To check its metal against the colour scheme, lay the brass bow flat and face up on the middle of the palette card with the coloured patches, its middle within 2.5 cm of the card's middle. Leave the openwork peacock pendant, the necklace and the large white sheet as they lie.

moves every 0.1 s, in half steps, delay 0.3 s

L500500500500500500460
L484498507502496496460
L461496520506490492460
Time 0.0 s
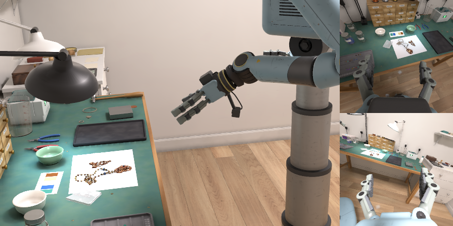C520 R592628716402508481479472594104e690575680 L500617570418554518521498598104e600569503

L437492535509486486460
L422490549511486478470
L415486560511486474500
L415484562509484472500
L417478562509484472500
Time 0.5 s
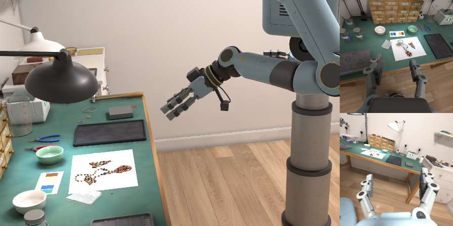C520 R592628716402508481479472594104e690575680 L490616575421560515513492599058e591578507

L417474562511482474500
L417472560511482474500
L419470560509482474500
L418466558509482476500
L419464560509484476500
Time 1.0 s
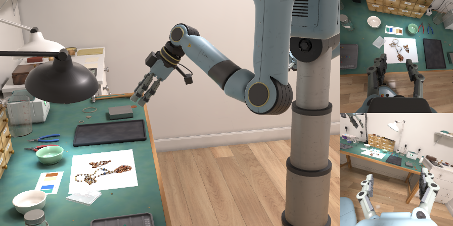C520 R592628716402508481479472594104e690575680 L467611592437577511494481598050e554595527

L418462558511486474500
L418462556511484474500
L418462556509484476500
L418462556509484476500
L430464549509486480500
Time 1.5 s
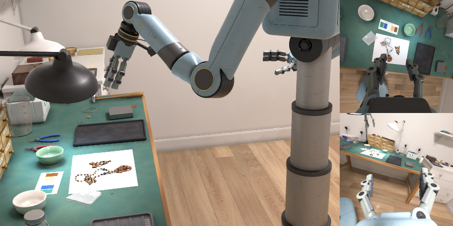C520 R592628716402508481479472594104e690575680 L445603608457590509473477594050e522591553

L450470538507488486500
L471480521506492492500
hold
hold
L500500500
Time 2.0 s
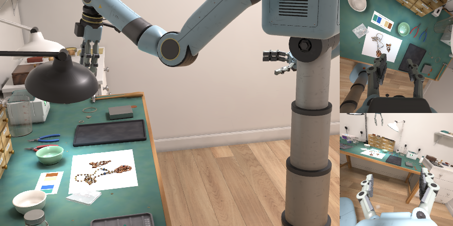C520 R592628716402508481479472594104e690575680 L427595621475596511457478587050e501574573

L500500500
R500502500 L500502500
R500506500e500508500 L500508498e500508500
R500514498e502516500 L500518498e500518500
R500524500e502524502 L500526500e500526502
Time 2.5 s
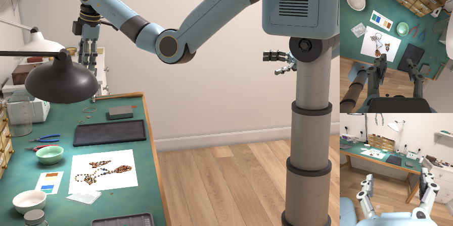C520 R592628716402508481479472594104e690575680 L426594621475596512456478587050e499572575

R500532500e500532502 L500530500e500532502
R500538500e500538500 L502538500e500538500
R500544500e496544498 L502546500e502542500
R502548500e494546496 L500550500e502544500
R500546500e496544498 L500546500e500542500
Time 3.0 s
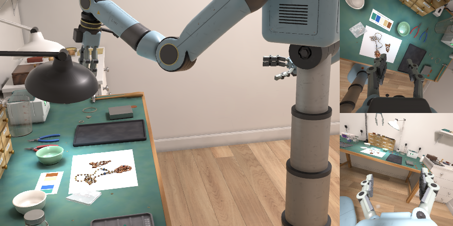C520 R592634716402508481479472594104e690580680 L426601621475596512456478587050e499577574

R500542500e500542500 L500540500e500542500
R500540498e502540502 L500538500e498542500
R502542498e500542500 L500542498e498544500
R500540500e502540502 L500540498e498542500
R500540500e500540502 L500540500e498542500
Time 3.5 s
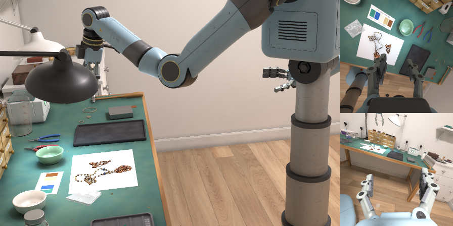C520 R592647716402507481479472594104e688592679 L426613621475596512456478587050e500589574

R500542500e500540500 L500542500e500542502
R500540500e500540500 L502542500e500542500
R500538500e502538502 L502538500e498542500
R502542500e500540502 L500540500e498542500
R502542500e500540502 L500542498e498542500
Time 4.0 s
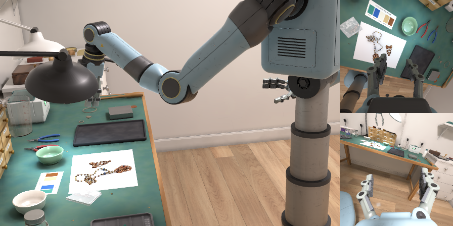C520 R592659716402508481479472594104e688604680 L426625621475596512456478587050e500601574

R500542498e500540500 L500542498e498542500
R500540498e500538502 L500540500e498542502
R500538500e502538502 L500538500e498542502
R500540500e500538502 L500540500e498542500
R500540500e500538502 L500540500e498542500
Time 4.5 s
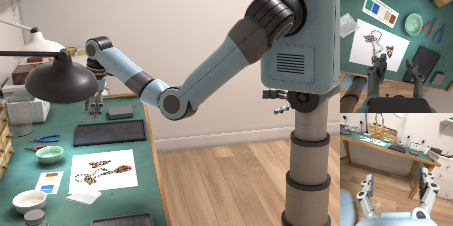C520 R592670715402508481479472594104e688615680 L426637621475596512456478587050e499613574

R500540500e500538502 L502542498e498542500
R500540500e500538502 L502542498e498542500
R500538500e502536502 L500538500e496542502
R500540500e502538504 L500538500e496542502
R502542500e500538502 L500542500e496544500
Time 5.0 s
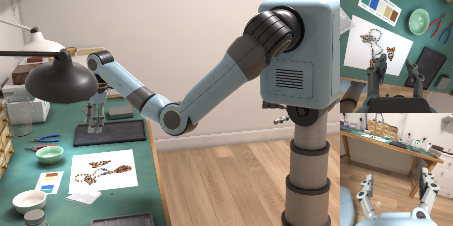C520 R592681716402508481479472594104e688625680 L426648621475596512456478587050e499625574

R502540498e502536502 L500540500e496542500
R500540498e500536502 L500540500e496542500
R500540500e500538502 L500540498e496542500
R500540500e500536504 L500540498e496542500
R500538500e502536504 L500536500500500500500e496542502
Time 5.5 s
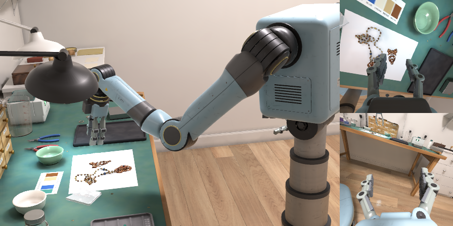C520 R592692715402508481479472594104e688636681 L426659621475596512456478587050e498637574

R500532500e504532506 L500532500e494542502
R500526500e508524510 L500524500e492538502
R500518500e504518506 L500516500e494526502
Re500510502 L500508500e498512500
R500502500
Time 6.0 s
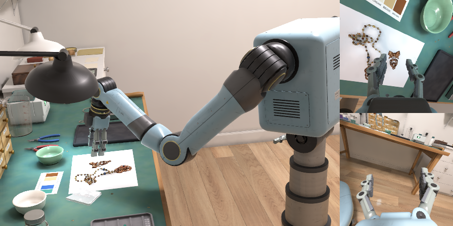C520 R592702716402508481479472594104e688646682 L426669621475596512456478587050e497649574

hold
L502502500
hold
hold
L494518500493504486500
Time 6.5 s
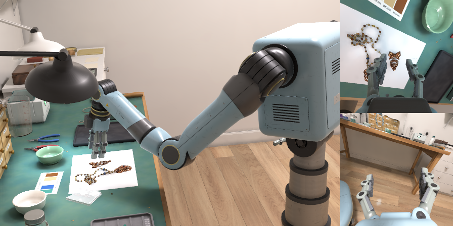C520 R592704716402508481479472594104e689648683 L426670621475596512456478587050e496652574

L488536501487508473500
L486540503485508467500
L488536501485508471500
L494528500491506482500
L498522500
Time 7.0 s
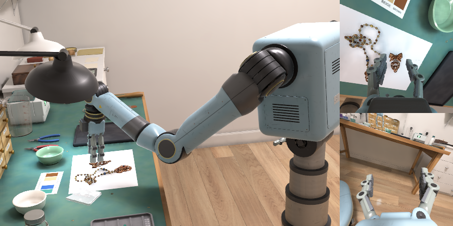C520 R592704716402508481479472594104e689648683 L424676621489599506457489590050e494648577

L500516498
L500512500
L500508500
hold
hold
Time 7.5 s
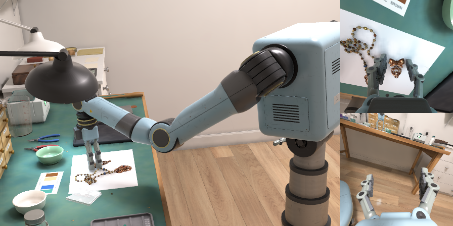C520 R592704716402508481479472594104e689648683 L423682621500600501459499591050e490642583

L500504500500500500493
hold
hold
L500504500
hold
hold
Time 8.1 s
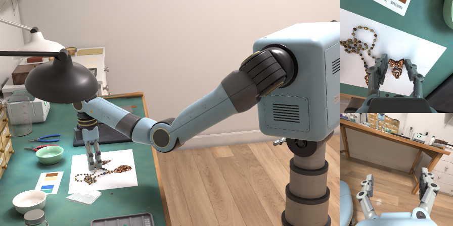C520 R592704716402508481479472594104e689648683 L423682621500600500459500591044e490642583

L500502500
L500496500
L500490500
L500484500
L498480498502500504500
L494476494504500510500
L492476490507500516500
L492476490509500518500
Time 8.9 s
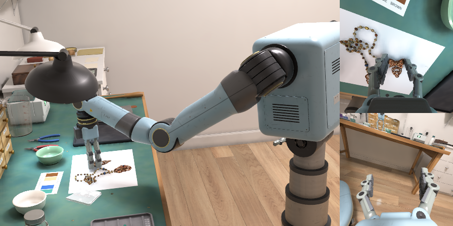C520 R592704716402508481479472594104e689648683 L423681621500600501459499591044e490641583

L494482492507500512500
hold
hold
L500500500500500500500
hold
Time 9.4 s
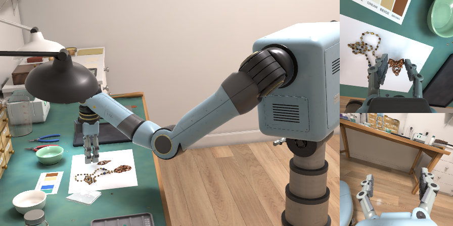C520 R592704716402508481479472594104e689648683 L421675620488599506460489591044e491645578

L488498493500504506500
L465500479501510512500
L440500463499518518500
L422502447497526520500
L415502440493530514500
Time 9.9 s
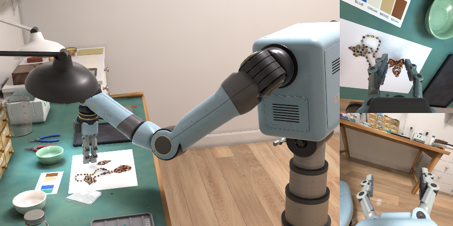C520 R592704716402508481479472594104e689648683 L419674619485599507463488592044e491645577

L415500436488532505500
L425500439488532495500
L442504444487526489500
L464508454487520489500
L485508467491516488500
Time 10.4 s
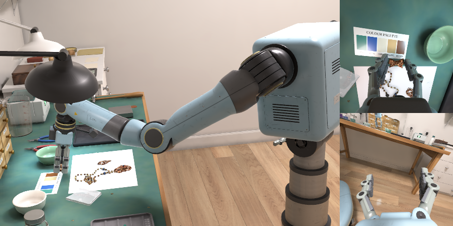C520 R592704716402508481479472594104e689648683 L398675604477597506489491599044e484637571

L495512480496510490500
L500518492
L500520498
L500516500498500502500
L500506500
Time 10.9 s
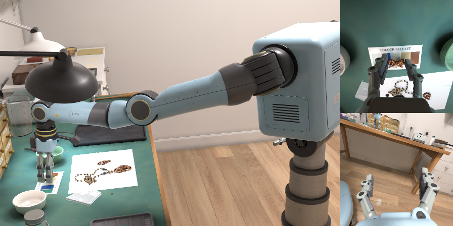C520 R592704716402508481479472594104e689648683 L391679594489599502503499600044e475616575

hold
L500500500
hold
hold
hold
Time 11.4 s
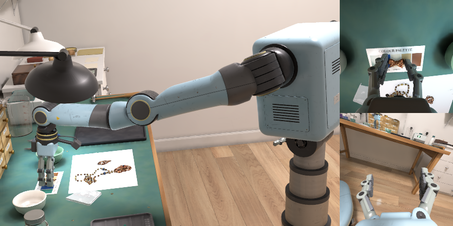C520 R592704716402508481479472594104e689648683 L391681594488599501503500600044e475616576

L500498500500500500512
hold
hold
hold
hold
L500496500
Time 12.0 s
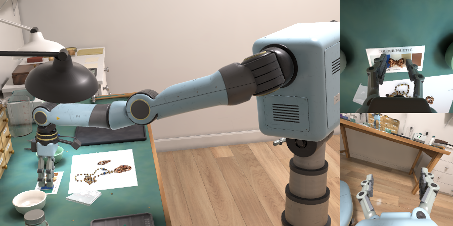C520 R592704716402508481479472594104e689648683 L391682594488599501503500600055e475616576

L500490500
L500482498
L504476498500500502500
L508472496502500506500
L516468495503500512500
L524458493505500518500
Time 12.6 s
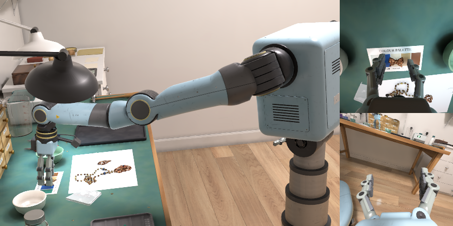C520 R592704716402508481479472594104e689648683 L391679594488599501503500600056e475616576

L530450493505500522500
L532446493505500522500
L530450493505500520500
L524462495503500514500
L516476497502500508500
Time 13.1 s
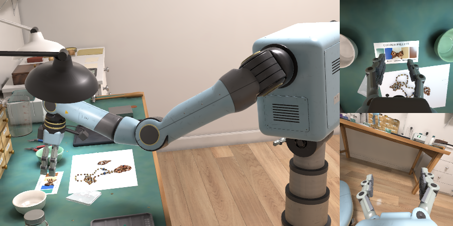C520 R592704716402508481479472594104e689648683 L395669593474597504504497600056e481634564

hold
hold
hold
hold
hold
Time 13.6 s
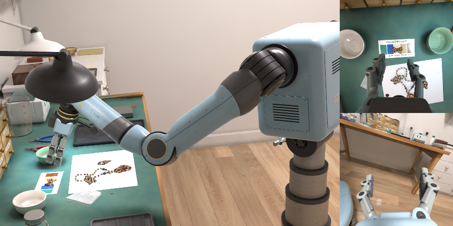C520 R592704716402508481479472594104e689648683 L401660592463593506504495600056e485640555

hold
hold
hold
hold
hold
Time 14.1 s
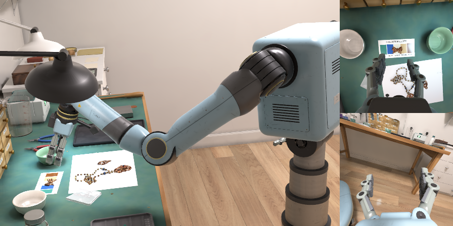C520 R592704716402508481479472594104e689648683 L401660592463593506504495600056e485640555

hold
hold
hold
hold
hold
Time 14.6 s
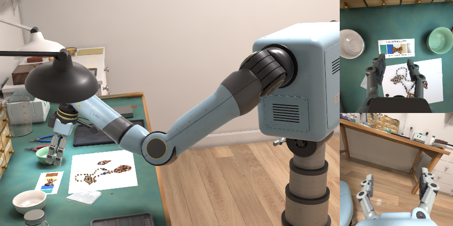C520 R592704716402508481479472594104e689648683 L401660592463593506504495600056e485640555

done
